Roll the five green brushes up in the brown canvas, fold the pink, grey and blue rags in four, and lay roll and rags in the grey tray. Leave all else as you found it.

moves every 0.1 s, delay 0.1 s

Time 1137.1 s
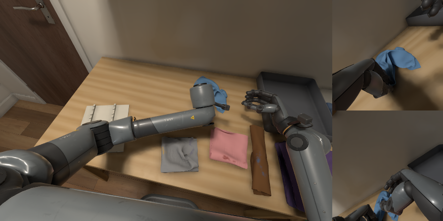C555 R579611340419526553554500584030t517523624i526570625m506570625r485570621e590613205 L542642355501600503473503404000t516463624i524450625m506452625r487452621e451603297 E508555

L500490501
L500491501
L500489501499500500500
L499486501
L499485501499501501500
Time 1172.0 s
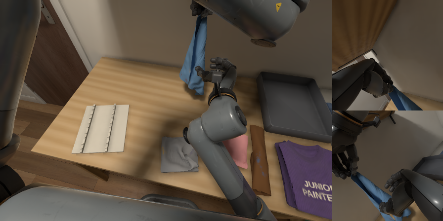C555 R534578346455524586588500547038t517520623i526575624m506575625r485574621e570623234 L528548370467584544550555433000t517463624i524450625m506452624r487452621e474498299 E508555

R492504509502502501500t500503500i500498500m500498500e504498512
R492504509t500499500e502498512
R492504510501502501500t500503500e498498511
R491504510502502501500t500508499i500496500m500498500e495499509
R491503510502501501500t500499500i500500501m500499500e498499510
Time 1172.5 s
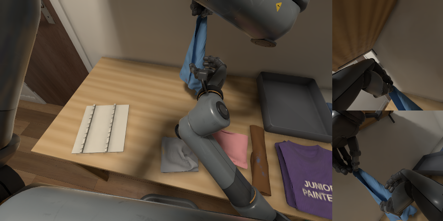C555 R529580352458520588590500543032t517524623i526572624m506573625r485573621e570622240 L528548370467584544550555433000t517463624i524450625m506452624r487452621e474498299 E508555

R492503510502501501500i500501500e501498512
R493504510502502501500t500495501m500501500e502497513
R493504509501502501500e502497512
R495502505
hold
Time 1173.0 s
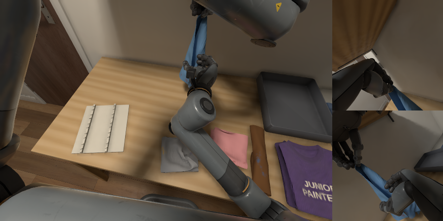C555 R525582357460517590591501541036t517521624i526573624m506573625r485573621e571621246 L528548370467584544550555433000t517463624i524450625m506452624r487452621e474498299 E508555

hold
hold
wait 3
R498500502500502500500t500495500i500504500m500504500r500504500e499499506
R495500503500505500500t500494500i501506500m500506500r499506500e498497512
R493500504500505500500e497497514
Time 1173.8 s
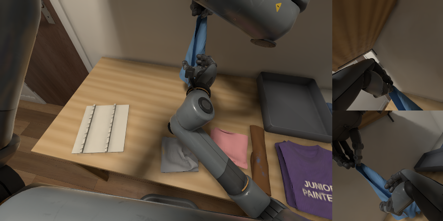C555 R525582357462518591592501539040t517519624i526575624m506575625r485575621e570620249 L528548370467584544550555433000t517463624i524450625m506452624r487452621e474498299 E508555

R493501504500505500500e496497513
R494500503501505500500
R494500503500505500500
R493500503500505500500
R493500504500505500500
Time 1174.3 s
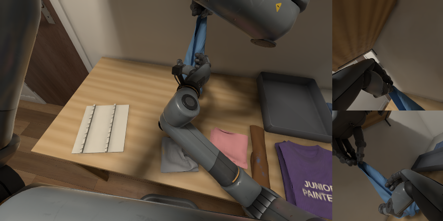C555 R522582359471517594596501529048t517515624i526579624m506579625r485579621e565619255 L528549370467584544550555433000t517463624i524450625m506452624r487452621e474498299 E508555

R495501504500503500500
R496501504500502500500
R496501505
R496502505500501500500
R496502504
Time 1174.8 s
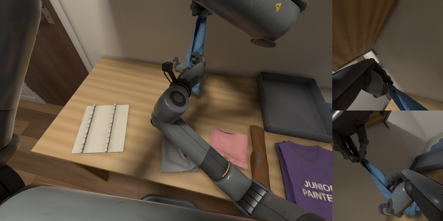C555 R519583362476517596597500524048t517515624i526579624m506579625r485579621e562619257 L528549370467584544550555433000t517463624i524450625m506452624r487452621e474498299 E508555

R496501504500501500500
R496500505
R497501505500501500500
hold
hold
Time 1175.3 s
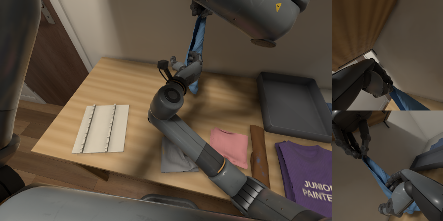C555 R518584364478517596597500522048t517515624i526579624m506579625r485579621e559618259 L528549370467584544550555433000t517463624i524450625m506452624r487452621e474498299 E508555

hold
hold
hold
hold
R499500500
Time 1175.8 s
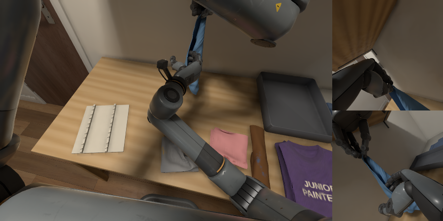C555 R518584364478517596597501522048t517515624i526579624m506579625r485579621e559618259 L528549370467584544550555433000t517463624i524450625m506452624r487452621e474498299 E508555

hold
hold
hold
hold
hold
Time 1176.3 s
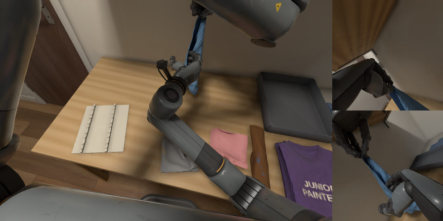C555 R517584364478517596597501522048t517515624i526579624m506579625r485579621e559618259 L528549370467584544550555433000t517463624i524450625m506452624r487452621e474498299 E508555

hold
hold
hold
hold
R500504500
R500509501
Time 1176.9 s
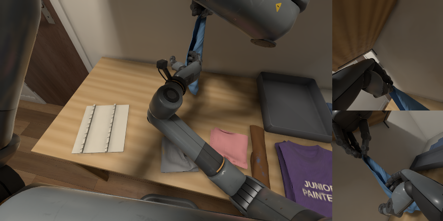C555 R517584364478517596597501522048t517515624i526579624m506579625r485579621e559618259 L528549370467584544550555433000t517463624i524450625m506452624r487452621e474498299 E508555

R499511501
R499510501
R499510501
R499510500
R499509500e504500500
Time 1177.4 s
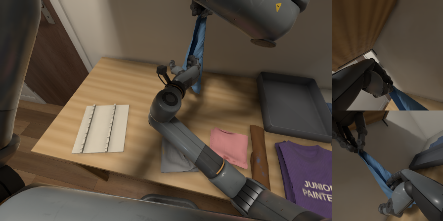C555 R517590365478517596597501522048t517515624i526579624m506579625r485579621e560618258 L528549370467584544550555433000t517463624i524450625m506452624r487452621e474498299 E508555

R500509501
R500510501
R499510501
R498509501
R499509500
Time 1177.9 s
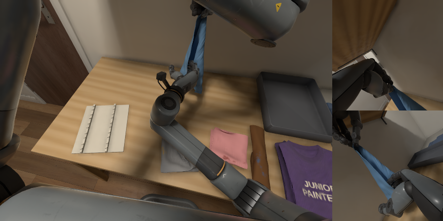C555 R517595365478517596598500522048t517515624i526579624m506579625r485579621e561619257 L528549370467584544550555433000t517463624i524450625m506452624r487452621e474498299 E508555

R500506500
R500502500
hold
hold
hold
